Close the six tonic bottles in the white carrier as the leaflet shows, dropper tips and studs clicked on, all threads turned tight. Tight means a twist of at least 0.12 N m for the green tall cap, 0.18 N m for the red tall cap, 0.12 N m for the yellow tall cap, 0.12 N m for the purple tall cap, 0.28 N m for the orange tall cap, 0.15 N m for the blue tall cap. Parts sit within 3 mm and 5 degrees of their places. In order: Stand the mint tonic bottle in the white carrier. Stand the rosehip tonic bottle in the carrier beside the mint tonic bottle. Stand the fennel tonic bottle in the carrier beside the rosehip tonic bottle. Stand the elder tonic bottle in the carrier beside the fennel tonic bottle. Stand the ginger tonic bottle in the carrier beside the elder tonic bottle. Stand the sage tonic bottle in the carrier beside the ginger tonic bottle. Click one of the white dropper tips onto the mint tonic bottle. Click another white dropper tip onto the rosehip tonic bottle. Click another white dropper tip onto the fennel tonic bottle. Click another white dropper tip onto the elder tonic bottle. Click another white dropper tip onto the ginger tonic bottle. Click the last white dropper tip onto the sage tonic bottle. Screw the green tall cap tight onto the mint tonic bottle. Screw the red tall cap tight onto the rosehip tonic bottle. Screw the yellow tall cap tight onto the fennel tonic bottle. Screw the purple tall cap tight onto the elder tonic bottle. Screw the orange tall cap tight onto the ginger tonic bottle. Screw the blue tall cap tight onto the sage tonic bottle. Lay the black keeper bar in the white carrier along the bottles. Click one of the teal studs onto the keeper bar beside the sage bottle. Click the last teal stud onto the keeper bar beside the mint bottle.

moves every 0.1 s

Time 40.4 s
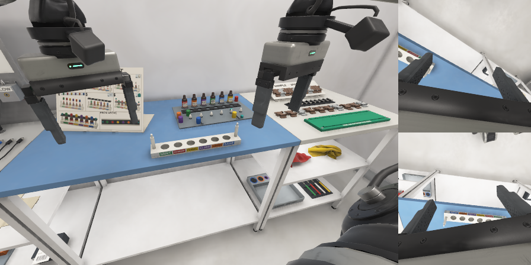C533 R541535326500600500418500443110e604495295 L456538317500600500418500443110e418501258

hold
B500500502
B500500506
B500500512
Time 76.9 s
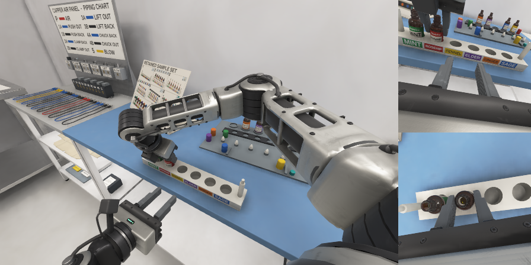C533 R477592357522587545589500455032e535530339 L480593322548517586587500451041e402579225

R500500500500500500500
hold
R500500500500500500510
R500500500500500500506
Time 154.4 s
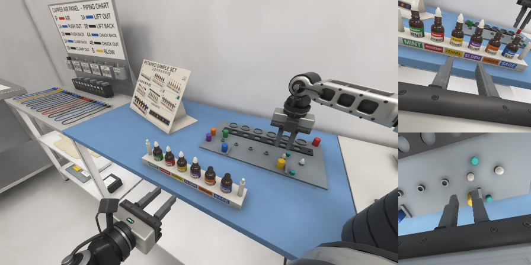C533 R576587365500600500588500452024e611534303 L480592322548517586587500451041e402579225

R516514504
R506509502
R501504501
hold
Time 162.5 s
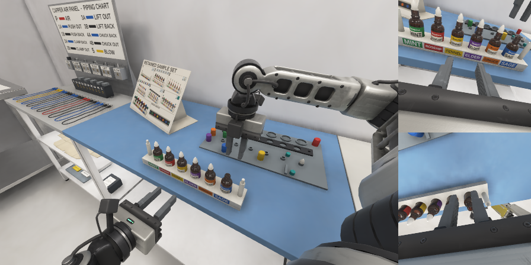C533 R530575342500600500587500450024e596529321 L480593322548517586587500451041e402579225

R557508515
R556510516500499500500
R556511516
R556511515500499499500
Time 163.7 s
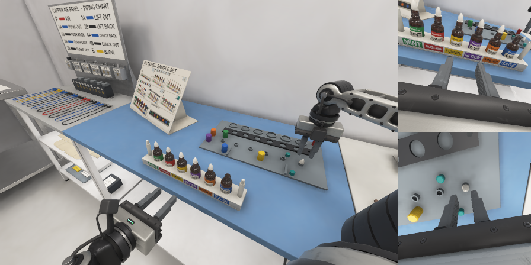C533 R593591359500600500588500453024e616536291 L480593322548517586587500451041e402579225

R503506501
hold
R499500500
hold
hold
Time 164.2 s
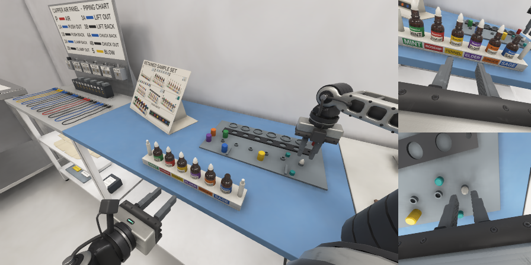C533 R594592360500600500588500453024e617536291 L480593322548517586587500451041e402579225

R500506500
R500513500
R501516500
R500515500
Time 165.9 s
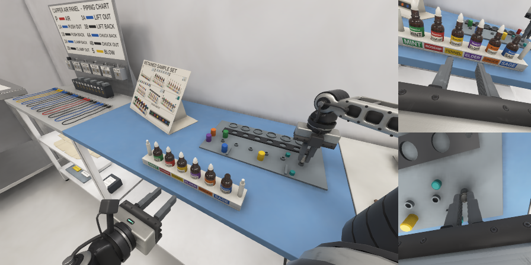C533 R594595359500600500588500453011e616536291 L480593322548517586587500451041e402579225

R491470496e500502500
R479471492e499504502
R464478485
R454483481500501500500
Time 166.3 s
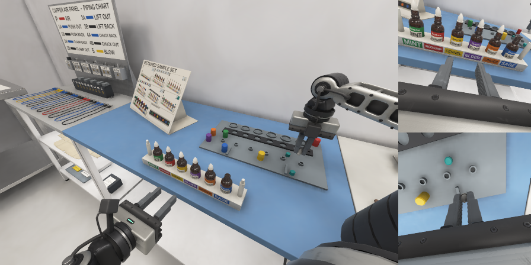C533 R582584355500600501588500453011e616536291 L480593322548517586587500451041e402579225

R449486479
R448487479
R448488479499501501500
R448488479
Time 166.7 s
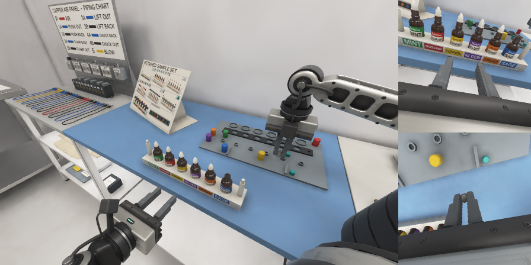C533 R559578345500600501587500451011e614535298 L480593322548517586587500451041e402579225

R448489479
R448490479499501500500
R448490479
R450493479
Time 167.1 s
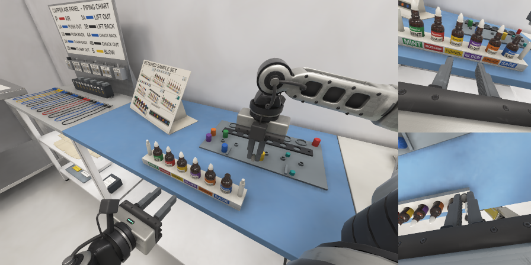C533 R537573336501600500587500451011e605532312 L480593322548517586587500451041e402579225

R452498480500501501500e469491532
R461505484e473490525
R474512490e482495516
R487514495e490501508
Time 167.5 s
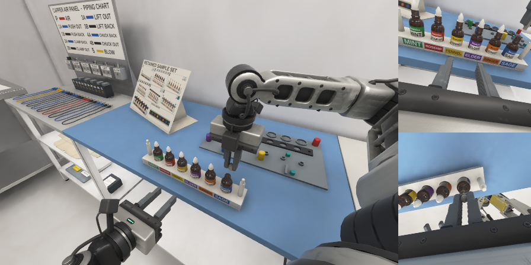C533 R522576330500600500587500450011e594528323 L480593322548517586587500451041e402579225

R495510498
R499504500
hold
hold
R500503500
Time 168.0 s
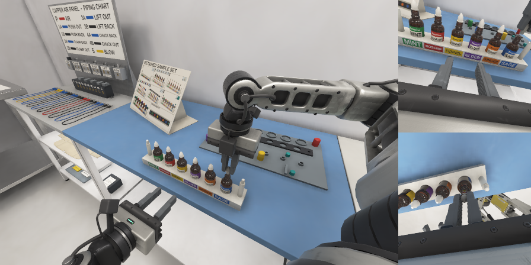C533 R521578330500600500586500450011e593529324 L480593322548517586587500451041e402579225

R500506500
R500508500
R501509500
R501511500
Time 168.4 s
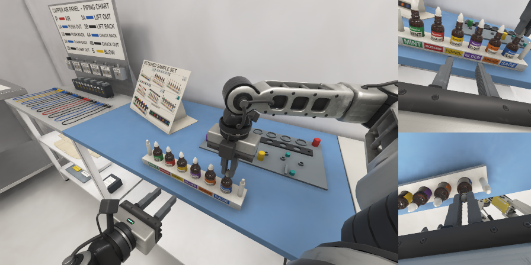C533 R522581330500600500586500450011e593530324 L480593322548517586587500451041e402579225

R500511500
R500513500
R500516500
R500517500
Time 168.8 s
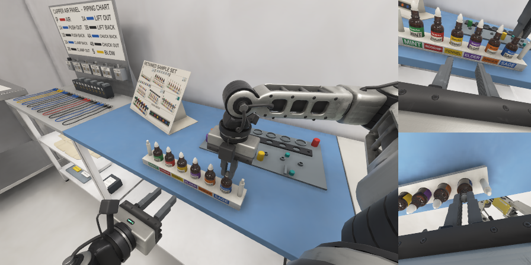C533 R521583330499600501586501450011e593531324 L480593323548517586587500451041e402580226

R500515500
R500510500
R500504500
R500500500
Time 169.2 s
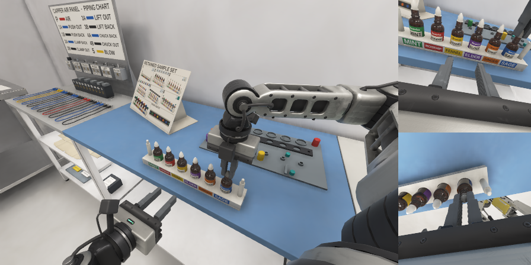C533 R521582330500600500587500450011e593530324 L480593323548517586587500451041e402579225

R500496500
R500495500
hold
hold
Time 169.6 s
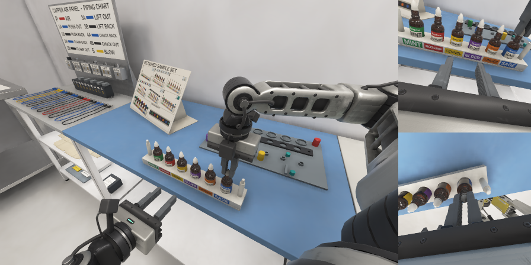C533 R521581330500600500587500450011e593530324 L480593322548517586587500451041e402579225

hold
R500502500
R500504500
R500504500
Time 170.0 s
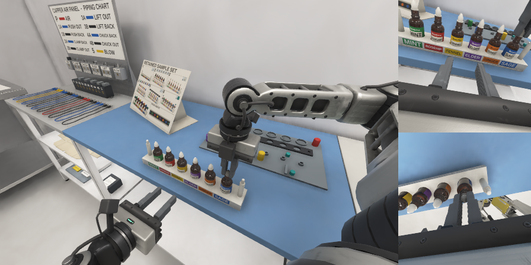C533 R521582330500600500587500450011e593530324 L480593322548517586587500451041e402579225

hold
hold
R500500500500500500523 L494500510
R500499500 L487500521
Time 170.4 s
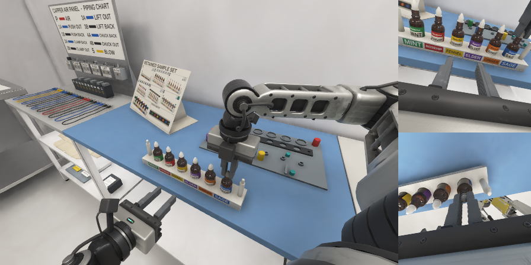C533 R521582330500600500587500450011e593531324 L479593324548517586587500451041e402579226

R500493500 L482499528500501500500
R500486502500499500500 L481499530
R502482514500490500500 L480500531
R504482528500479500500 L480500531
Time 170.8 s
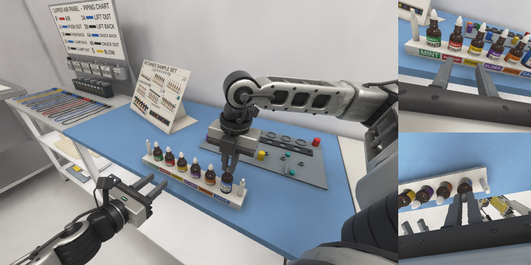C533 R522577332500600500589500455022e593530324 L471593337549517585587500450041e401573233

R506491542500467500500 L481500530
R507501551500459500500 L481500529
R508508556500455499500 L484500530500501501500
R508510559501454500500e487499509 L488500530
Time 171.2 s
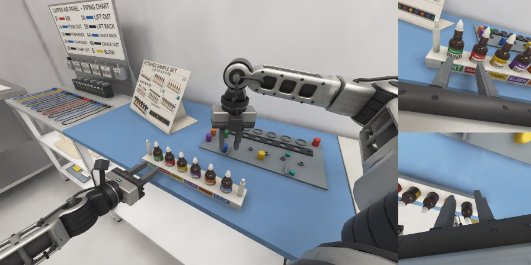C533 R525576353500600499599500510034e590530326 L463593350549517585586500450041e403569241

R508511559501453500500e484498511 L498500527500500500500
R508511559501453500500e480501513 L507500523
R508513557501454500500e477502514 L510500520
R508513557501455500500e472502515 L510501518
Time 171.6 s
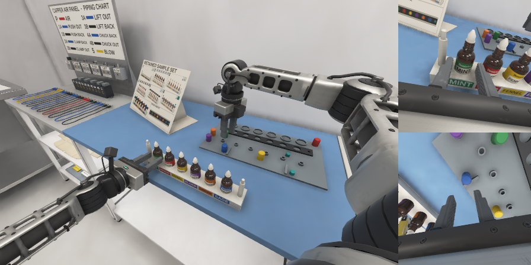C533 R528581378500600499570501572034e582530331 L464593361550517585586500449041e409567249

R507512554501456500500e468502515 L507500512
R506512551501458500500e463503515 L503500504
R505514541501467500500
R504517528501477500500
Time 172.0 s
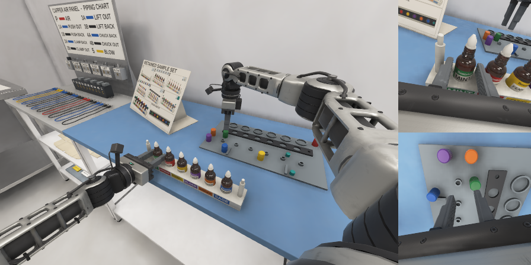C533 R531586399500600499518501598034e567531337 L466593364549517585586500450041e412567252

R502514516501487500500
R501508506501495500500
R500503502
hold
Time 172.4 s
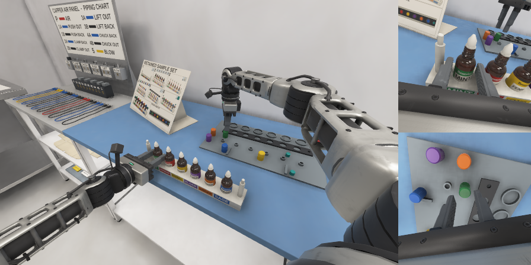C533 R531590403500600500506500600034e562533338 L466593364549517585586500450041e412567252

hold
R500508499
R500514499
R500517500
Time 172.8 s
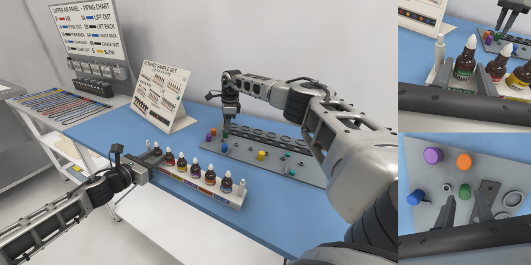C533 R531593403500600500506500600034e562534338 L466593364549517585586500450041e412567252

R500516501
R500511500
R499505500
R499502500
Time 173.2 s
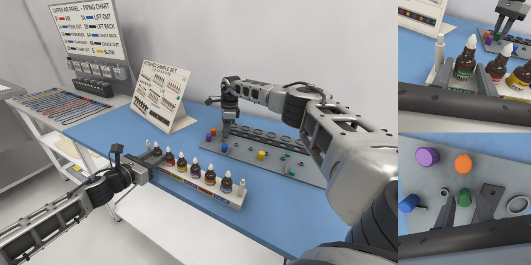C533 R531598403500600500507500600034e562536338 L466593364549517585586500450041e412567252

R500501500
hold
hold
R500500500500500500466 L500500500500500500460
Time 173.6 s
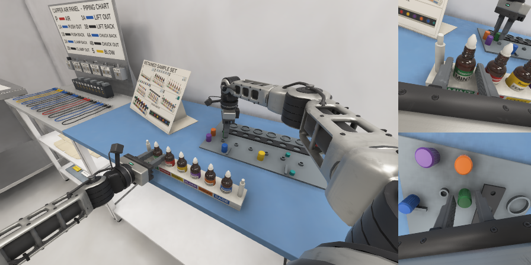C533 R531598403500600500507500600034e562536338 L466593364549517585586500450041e412567252

hold
hold
hold
R500496500
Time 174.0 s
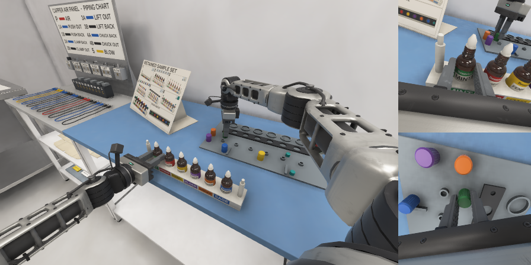C533 R531598403500600500507500600022e562536338 L466593364549517585586500450031e412567252

R500488500
R498478498500497500500
R493470495500492500500
R482469489500481500500
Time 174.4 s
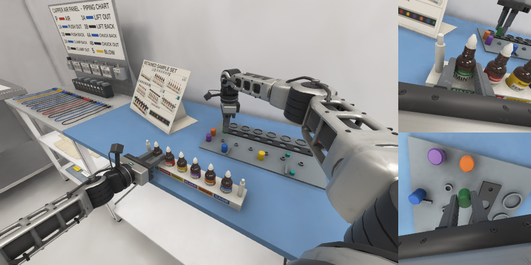C533 R530590402500600500501500600022e563533338 L466593364549517585586500450031e412567252

R468475480500466500500
R458481474500455500500
R455485472500452500500
R455486472500451500500
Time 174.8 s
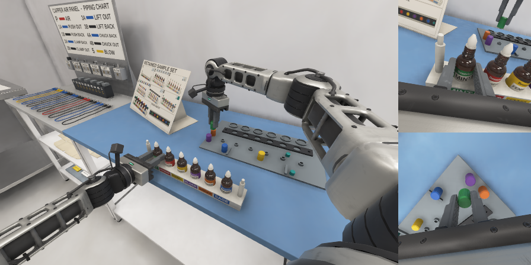C533 R513580392500600501443499582022e562529338 L466593364549517585586500450031e412567252

R455487472499451500500
R455487472499451500500e480491502
R454488472500451500500
R455488472500451500500
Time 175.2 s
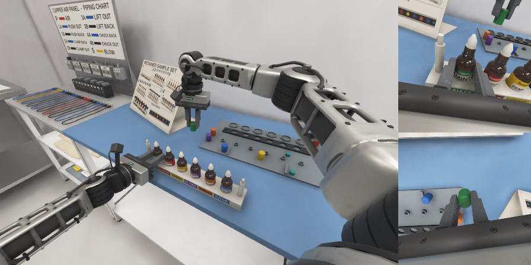C533 R494575380500600500402500522022e553526339 L466592364549517585586500450031e412567252

R455489472500451500500
R455491472500452500500
R455494473500453500500
R461499477500459500500
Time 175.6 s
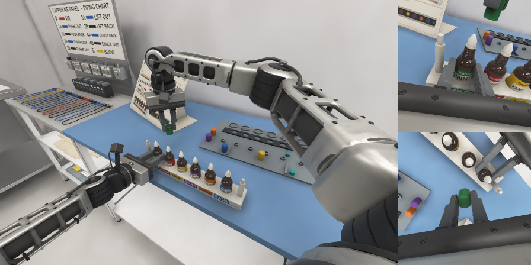C533 R474570368500600500413500451022e540524339 L466592364549517585586500450031e412567252

R471506482500469500500
R483509489500481500500
R493506496
R499503500
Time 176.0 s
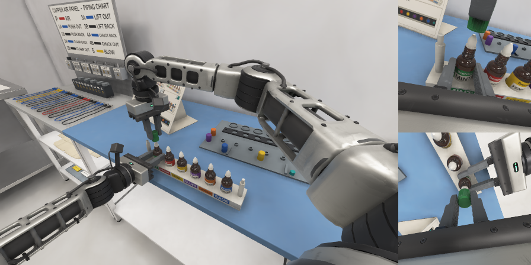C533 R465573362500600500432501427022e533525338 L466592364549517585586500450031e412567252

hold
hold
hold
R500508500
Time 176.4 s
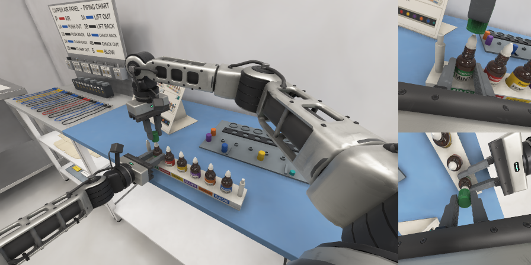C533 R465573362500600500432500427022e533526338 L466592364549517585586500450031e412567252

R500515500
R500516500
R500511500
R500509500
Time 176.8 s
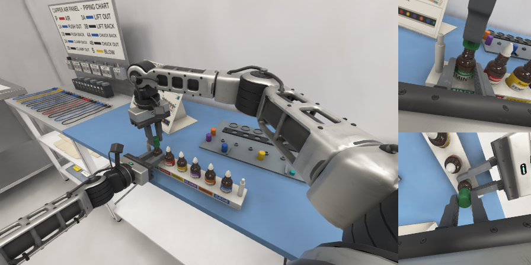C533 R465579362500600500432500427022e533528339 L466592364549517585586500450031e412567252

R500507500500503500500
R500504500500521500500
R500503500500541500500
R500503500500550500500
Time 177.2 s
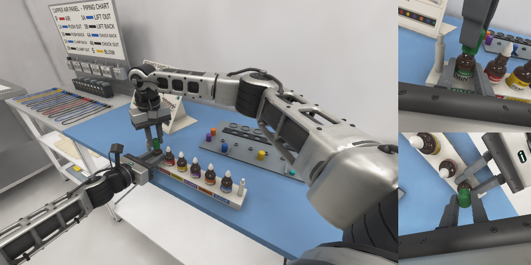C533 R465581362500600500413500451022e533529339 L466593364549517585586500450031e412567252

R500503500500552500500
R500503500500553500500e500497500
R500503500500553500500
R500503500500552500500
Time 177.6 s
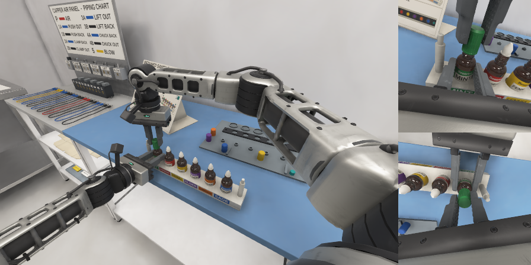C533 R465581362500600500404500526022e533528339 L466593364549517585586500450031e412567252

R500503500500552500500
R500503501500553500500
R500503501500553500500
R500503501500553500500
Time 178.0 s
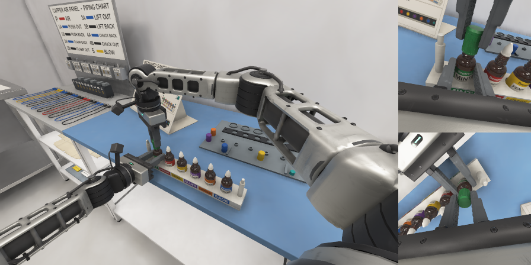C533 R465581362500600500450500586022e533528339 L466592364549517585586500450031e412567252

R500503501500552500500
R500503501500552500500
R500503501500553500500
R500503501500553500500
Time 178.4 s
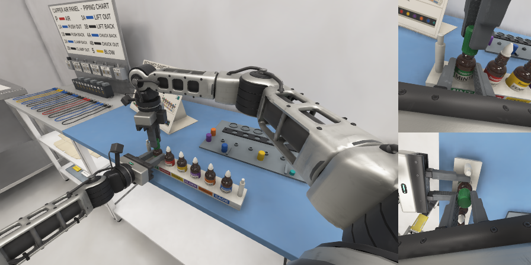C533 R465581362500600500525501597022e533528339 L466592364549518585586500450031e412567252

R500503501500553499500
R500503501500553499500
R500503500501552500500
R501503500501552500500e502495500
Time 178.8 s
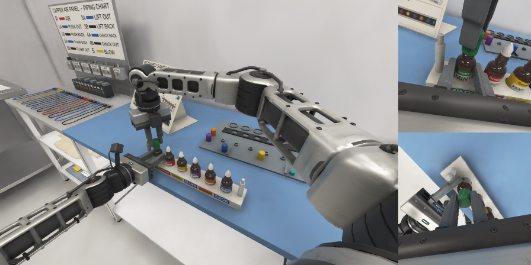C533 R465581362500600500586500551022e533528339 L466592364549517585586500450031e412567252

R500503501500553500500
R500503501500553500500
R500503501500553500500
R501503500500552500500
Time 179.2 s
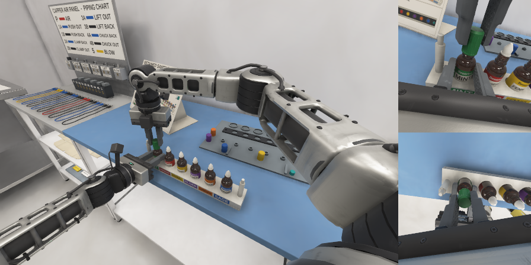C533 R465581362500600500597500476022e533527339 L466593364549518585586500450031e412567252

R501503500500552500500
R500503500500553500500
R500503500500553500500
R500503500500553500500
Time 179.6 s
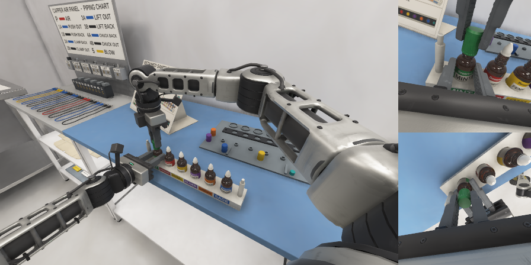C533 R465581362500600500552500415022e534526339 L466593364549517585586501450031e412567252

R500503500500549500500
R500503500500531500500
hold
R500503500500502500500
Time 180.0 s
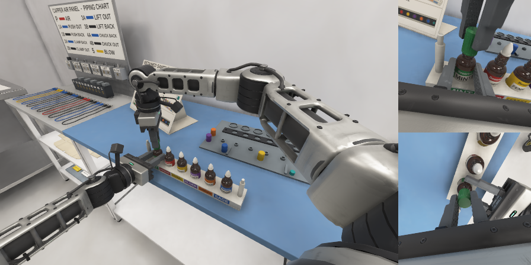C533 R465581362500600500508500400022e534526339 L466593364549517585586501450031e412567252

hold
R500503500500500500511
hold
hold
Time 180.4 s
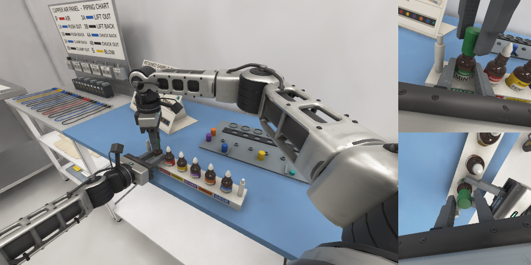C533 R465582362500600500508500400033e534526339 L466593364550517585586500450031e412567252

hold
R500499500500497500500
R500498500500479500500
R499497500500459500500
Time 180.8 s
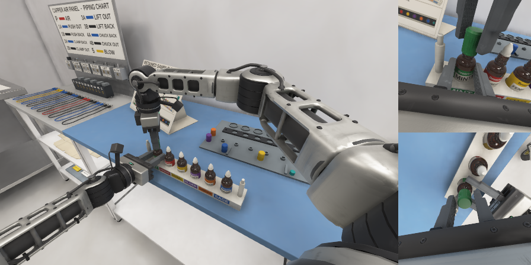C533 R465582362500600500529500404033e534526339 L466593364549518585586500450031e412567252

R500498500500450500500
R500500500500449500500
R500500500500448500500
R500500500500448500500
